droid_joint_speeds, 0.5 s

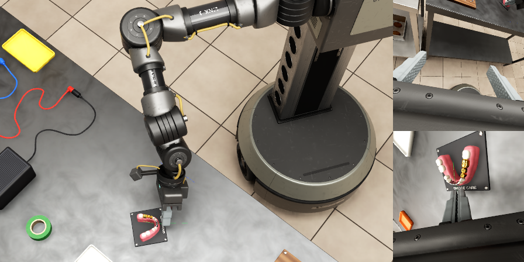R joints 96 96 -108 103 -49 -20 7, 432 -683 30, 49 -24 -84, -86 5 -52, 1. L joints 81 42 -62 120 -61 4 -72, 505 74 216, 19 -76 -62, -90 -39 20, 110. Torso joints 748. Camera 934 -780 1578, -42 14 -90, 27 96 2

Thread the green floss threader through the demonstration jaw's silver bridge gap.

[0.00, 0.00, 0.00, 0.00, 0.00, 0.00, 0.00, 0.92, 0.00, 0.00, 0.00, 0.00, 0.00, 0.00, 0.00, 0.00, 0.000]
